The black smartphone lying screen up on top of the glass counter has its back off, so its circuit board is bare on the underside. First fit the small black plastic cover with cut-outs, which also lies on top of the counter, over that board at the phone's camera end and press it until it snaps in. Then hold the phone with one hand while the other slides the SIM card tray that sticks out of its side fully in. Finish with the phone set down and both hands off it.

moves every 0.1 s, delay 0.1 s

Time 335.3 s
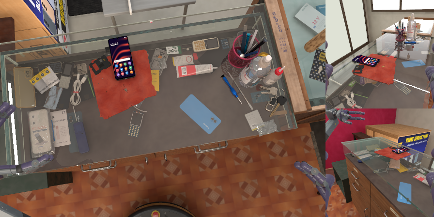C578 R583700236411507546545493589151t522413676i522587676m478587676r478413676e622715101 L407698276577507564563508423151t522588676i522412676m478412676r478588676e437741185

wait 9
L500500500t500499500i500501500m500501500r500499500
L502502503499500502500t500491500i500509500m500509500r500491500e496499496
L503504507497500503500t500488500i500512500m500512500r500488500e490498491
L505506512495500505500t500489500i500511500m500511500r500489500e484496486
L507508516494500508500t500492500i500511500m500511500r500489500e479493483
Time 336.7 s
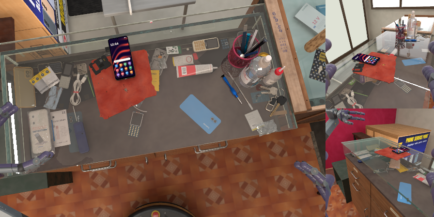C578 R583700236411507546545493589151t522413676i522587676m478587676r478413676e622715101 L408699278576511564563508423136t522577676i522423676m478423676r478577676e433740181

L509510519493500509500t500495500i500511500m500511500r500489500e476491483
L510511521492500510500t500495500i500511500m500511500r500489500e478491491
L510512522492499510500t500494500i500511500m500511500r500489500
L510511522492499510500t500493500i500511500m500511500r500489500
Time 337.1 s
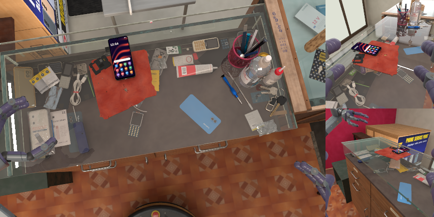C578 R583700236411507546545493589151t522413676i522587676m478587676r478413676e622715101 L412704287574529561561508421115t522570676i522435676m478435676r478565676e424737177

L510512522491500510500t500492500i500511500m500511500r500489500
L510511522491500511500t500492500i500511500m500511500r500489500
L510511522492499511500t500491500i500512499m500512499r500488499
L510511522492499510500t500491499i500512493m500512493r500488493
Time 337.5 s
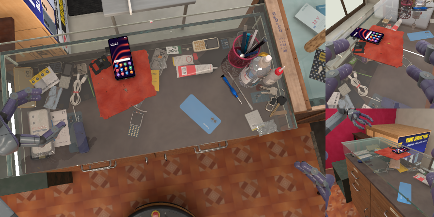C578 R583700236411507546545493589151t522413676i522587676m478587676r478413676e622715101 L416710296568548556560507420093t522560676i522448676m478448676r478552676e416732181

L511511522492500510500t500491500i500512487m500512487r500488487e485490515
L511511522492500511500t500491500i500513482m500513482r500487482e485489517
L511511522492500511500t500488493i500504492m500504492r500496492e485487517
L510512522492499510500t500488488i500503492m500503492r500497492
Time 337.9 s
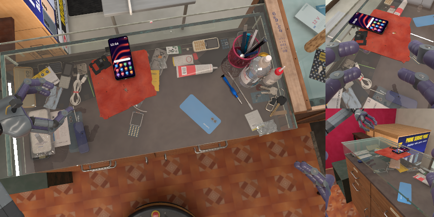C578 R583700236411507546545493589151t522413676i522587676m478587676r478413676e622715101 L421716306559564549559507419064t522548676i522466661m478466661r478534661e409727188

L511512522492499510500t500488483i500502496m500502496r500498496
L511511522492500510500t500490491i500504497m500504497r500496497
L511511522492500511500t500489500i500513494m500513494r500487494
L511512522492500511500t500502502i500500499m500500499r500500499
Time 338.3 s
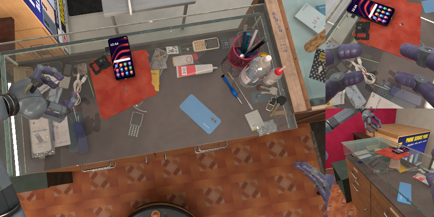C578 R583700236411507546545493589151t522413676i522587676m478587676r478413676e622715101 L425722315549578540558505419045t522533660i522468656m478468656r478532656e402719198

L511511522492500510500t500501495i500498500m500498500r500502500e492481529
L511511523492500510500t500503494i500493502m500493502r500507502
L511512523492500510500
L511512522492500510500t500500498
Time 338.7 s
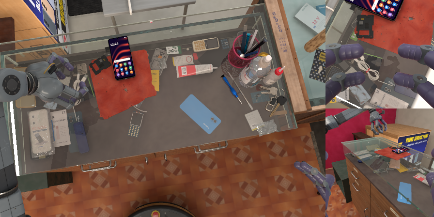C578 R583700236411507546545493589151t522413676i522587676m478587676r478413676e622715101 L430728325535589528557504418045t522533657i522468655m478468655r478531655e399709211

L511512522492500510500
L511513522493499510500e506479533
L511514522493499510500e512483533
L512514522493500510500e513481533
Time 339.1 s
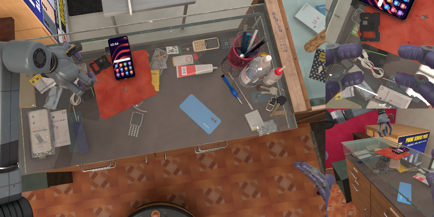C578 R583700236411507546545493589151t522413676i522587676m478587676r478413676e622715101 L434734334521596516557502418046t522533656i522468655m478468655r478532655e401699226

L511513520494500509500
L510514518494500508500
L508513516495500507500e518487524
L507512515496500506500
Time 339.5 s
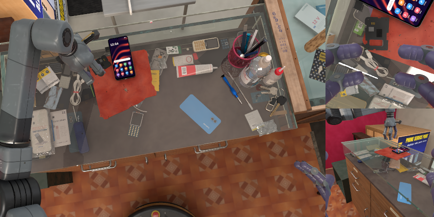C578 R583700236411507546545493589151t522413676i522587676m478587676r478413676e622715101 L437740342507600505557500418046t522533656i522468655m478468655r478532655e408692239

L507510512497500505500
L506508509497501504500
L504504505
L502502502500500501500
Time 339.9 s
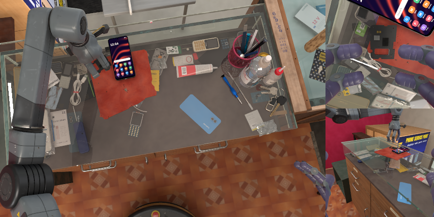C578 R583700236411507546545493589151t522413676i522587676m478587676r478413676e622715101 L439744347501600499556499417046t522533656i522468655m478468655r478532655e415690245

hold
hold
hold
L502507499
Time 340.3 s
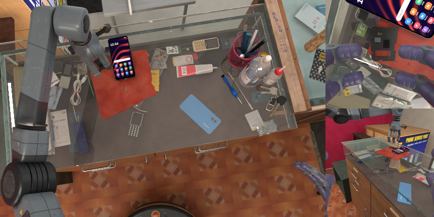C578 R583700236411507546545493589151t522413676i522587676m478587676r478413676e622715101 L439745347500600500557500418046t522533656i522468655m478468655r478532655e416691245

L504516499
L506523498
L506525498500499500500
L504522498
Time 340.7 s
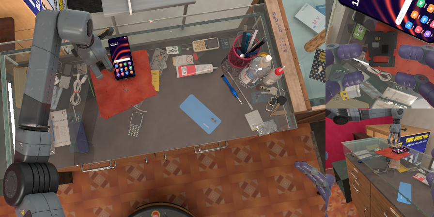C578 R583700236411507546545493589151t522413676i522587676m478587676r478413676e622715101 L441752347500600500557500418046t522533656i522468655m478468655r478532655e417693244

L501516500
L500511500
L500508499
L500506499
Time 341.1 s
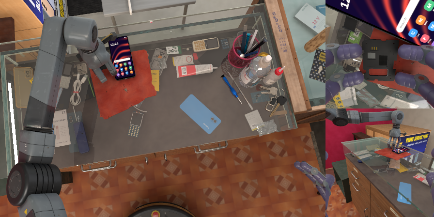C578 R583700236411507546545493589151t522413676i522587676m478587676r478413676e622715101 L442758347500600500557500418046t522532656i522468655m478468655r478532655e417695244

hold
hold
L500503500m500500501
L500502500t500495501i500504501m500503501r500496501
Lt500494501m500504501
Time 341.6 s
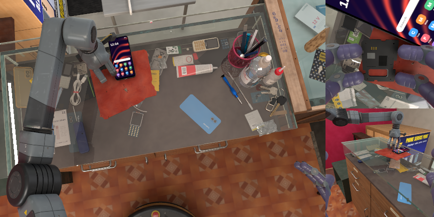C578 R583700236411507546545493589151t522413676i522587676m478587676r478413676e622715101 L442758347501600499557499418046t522532655i522468655m478468655r478532655e417695244

Lt500495500i500505500m500505500r500495500
Lt500501500i500500499m500501500r500499500
Lt500499498i500504498m500504498r500497498
Lt500497498i500506497m500506497r500495497
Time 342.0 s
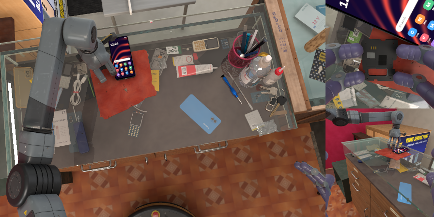C578 R583700236411507546545493589151t522413676i522587676m478587676r478413676e622715101 L442758346501600500557499418043t522531656i522469656m478469656r478530657e417695243

Li500506498
Lt500497499m500505498r500494498
hold
hold
L500499500
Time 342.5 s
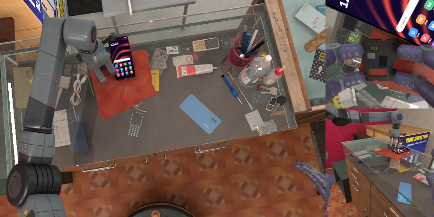C578 R583700236411507546545493589151t522413676i522587676m478587676r478413676e622715101 L442758347501600500557499418043t522531656i522469656m478469656r478530656e417695244

L500494500
L501483500e498498500
L502473499e498496501
L510467494
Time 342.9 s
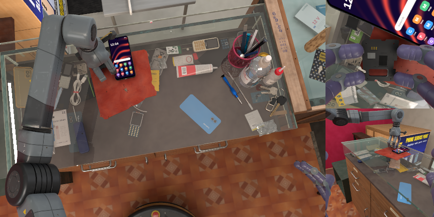C578 R583700236411507546545493589151t522413676i522587676m478587676r478413676e622715101 L442752347500600500557500418043t522531656i522469656m478469656r478530656e416694244

L521468488
L533481482
L542494477e501510495
L545500475e505514495
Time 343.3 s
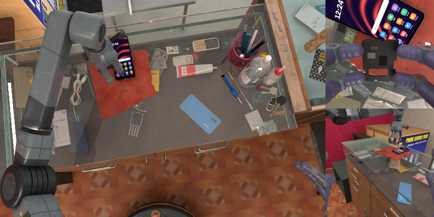C578 R583700236411507546545493589151t522413676i522587676m478587676r478413676e622715101 L455743339500600500557501418043t522531656i522469656m478469656r478530656e415694242

L545501475e507513497
L545500476e507510498
L546500475e505503502
L546499475e506502503
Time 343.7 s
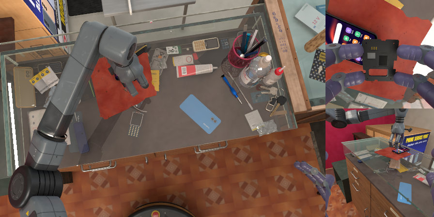C578 R583700236411507546545493589151t522413676i522587676m478587676r478413676e622715101 L475743328499600500557501418043t522531656i522469656m478469656r478530656e417698242

L545500475e510505503
L545500476e510501505
L545500476
L545499476500501499500e513502507
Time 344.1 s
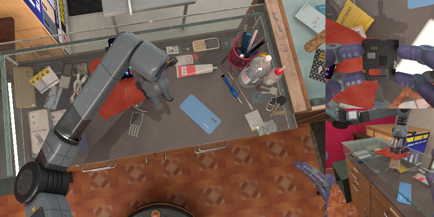C578 R583700236411507546545493589151t522413676i522587676m478587676r478413676e622715101 L495743318499600500557501418043t522531656i522469656m478469656r478530656e422699244

L546500475e515501508
L545500475e518503507
L545500475e519500509
L545500475
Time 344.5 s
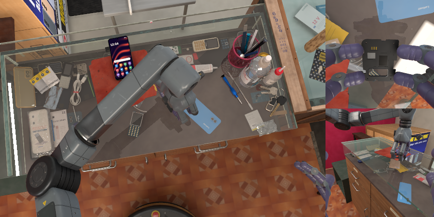C578 R583700236411507546545493589151t522413676i522587676m478587676r478413676e622715101 L515743307499600500557500418043t522531656i522469656m478469656r478530656e430700248

L545499476
L545500475e526501508
L544501476e526499508
L539507479
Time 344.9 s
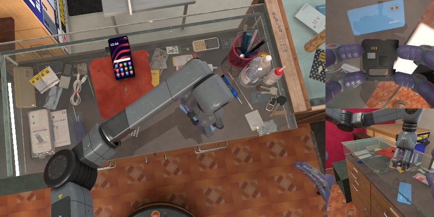C578 R583700236411507546545493589151t522413676i522587676m478587676r478413676e622715101 L534743296499600500557501418043t522531656i522469656m478469656r478530656e441700251

L532514482
L519521489
L507525496
L500525500
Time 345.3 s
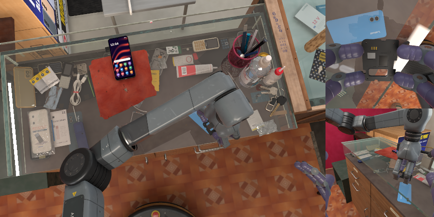C578 R583700236411507546545493589151t522413676i522587676m478587676r478413676e622715101 L544752291499600500557500418043t522531656i522469656m478469656r478530656e447704250

L499522500
L499516499
L500510500
L500504501
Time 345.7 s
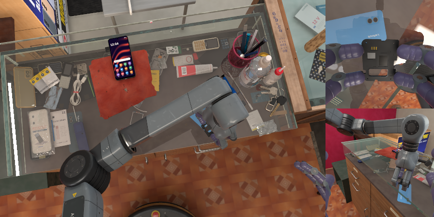C578 R583700236411507546545493589151t522413676i522587676m478587676r478413676e622715101 L544759291500600500557500418043t522531656i522469656m478469656r478530656e447705249

hold
hold
hold
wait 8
R499502503500499498500t500504500i500496500m500496500r500504500 Lt500498500i500504499m500504499r500495498
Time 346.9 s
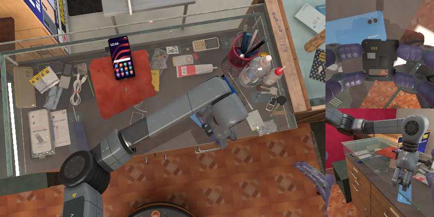C578 R583700236411507546545493589151t522413676i522587676m478587676r478413676e622715101 L544759291500600500557500418043t522531656i522469656m478469656r478530656e447705249

R496504506500498495500t500512500i500488500m500488500r500512500 L499501500t500499500i500501500m500501500r500498500
R493506510500496493500 L499496500t500501500i500499500m500499500r500501500
R492508513500495490500t500509500i500489500m500489500r500511500 L499488500t500502500e502500501
R491509515500494488500t500506500i500489500m500489500r500511500 L500472501
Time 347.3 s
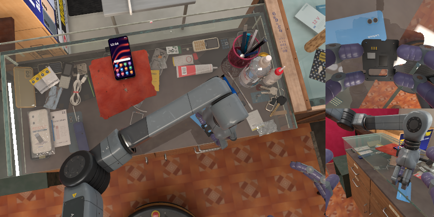C578 R581702239410514542541490591132t522424676i522576676m478576676r478424676e623714108 L544758291500600500557500418043t522531656i522469656m478469656r478531656e447705249

R489510515500494487500t500505500i500489500m500489500r500511500 L498461502500499500500t500501500i500499500m500499500r500502500
R489510515500494487500t500506500i500489500m500489500r500511500 L488459509500495500500r500501500e493481510
R489510516501494487500t500507500i500489500m500489500r500511500 L476466516500490500500e484478509
R488510517501494487500t500508500i500489500m500489500r500511500 L465480523499486500500
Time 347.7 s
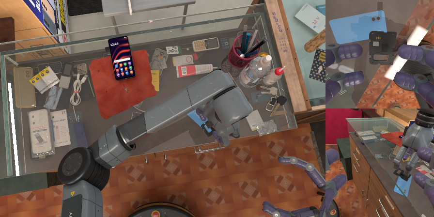C578 R576708246411531533529483594112t522431676i522563676m478563676r478437676e625712120 L540742293500600501561500421046t522533656i522468656m478468656r478532656e443698253

R487510516500494487500t500508500i500489500m500489500r500511500 L458493528499483500500t500502503i500495506m500495506r500505506
R488510516500494487500t500508500i500489500m500489500r500511500 L456500529499482500500t500506511i500493514m500493514r500507514
R489510516500494487500t500509500i500488496m500488496r500512496 L456500529500481500500t500508515
R489510516500494487500t500509500i500488490m500488490r500512490 L456500529500481501500t500506511i500494509m500494509r500506509
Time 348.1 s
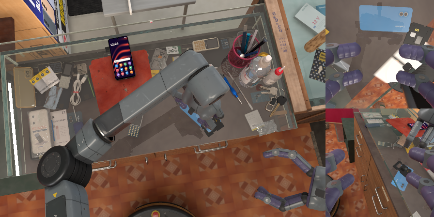C578 R571713253415547524515478596089t522441676i522550676m478550676r478450676e624708133 L522739305501600500579499439056t522537663i522462666m478461666r478538666e432694251

R489510516501494486500t500509500i500488484m500488484r500512484 L457500530500482501500t500504505i500496504m500496504r500504504
R488511516501494486500t500510498i500490484m500490484r500510484 L457500530500482500500t500504503e483494495
R488511516500494487500t500511491i500497492m500497492r500503492 L456500529500482500500t500501501m500499501e484495495
R487510515500494487500t500512485i500497495m500497495r500503495 L456500529500482500500t500499499
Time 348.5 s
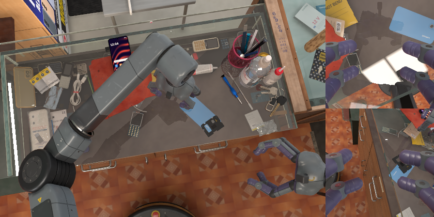C578 R566718259424563517501475597061t522454675i522534659m478534659r478466659e622704145 L503739318501600499593499463068t522543672i522457672m478457672r478543672e424691249

R488510515501494487500t500512483i500499498m500499498r500501498 L456500529501482501500
R488510516501494487500t500511495i500492495m500492495r500508495 L457500529501482501500t500501500
R488511516501494487500t500498502i500500499m500500499r500500499 L457499529500481500500
R488511515500494487500t500499498i500501500m500501500r500499500 L456499530500481500500
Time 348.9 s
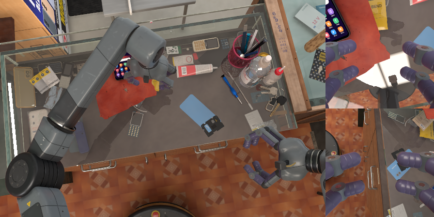C578 R562723266436576510487476596042t522469661i522530655m478530655r478470655e618699157 L484739331500600499600500490067t522543672i522456672m478457672r478544672e419687249

R488511515500494487500t500502497i500495499m500496499r500504499 L457500529501482501500
R488511516501494486500t500512495i500484494m500484494r500516494 L461503526501484501500
R488511515501494486500t500501497i500502501m500502501r500498501 L467505522501486501500
R487510515501494487500 L480510513501492501500
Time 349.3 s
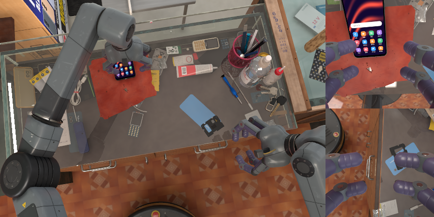C578 R557729273451587505473480594030t522473658i522522652m478522652r478478652e612694168 L466740343500600499599500517068t522543672i522456672m478457672r478544672e419684250

R487511515501494487500 L493513505e502506498
R488512515501494487500 L500510500
R488512516501494487500m500501500r500499500 L501504499500500500500
R487513515501494487500
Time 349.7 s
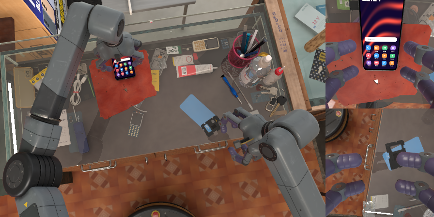C578 R552734280468595501461486591045t522468656i522532656m478532656r478468656e604688178 L463744346500600500598500521068t522543672i522456672m478457672r478543672e420686249

R486514515501494487500
R487516515501494487500
R488516514501494488500
R490514513501495489500
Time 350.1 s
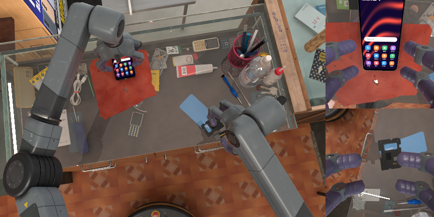C578 R547741286487599499450494586045t522468656i522532656m478532656r478468656e592684186 L463744346500600500598500521068t522543672i522456672m478457672r478543672e420686249

R492512510501496491500
R494509507501497494500
R496506504501498496500
R498502502501499498500
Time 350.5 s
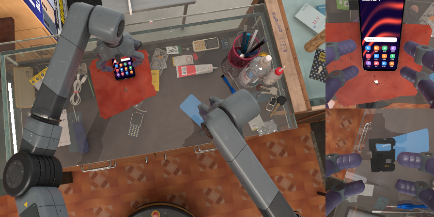C578 R544746291499600499445500583045t522468656i522532656m478532656r478468656e584682190 L463744346500600500598500521068t522543672i522456672m478457672r478543672e420686249

hold
hold
hold
R499508499 L501508500
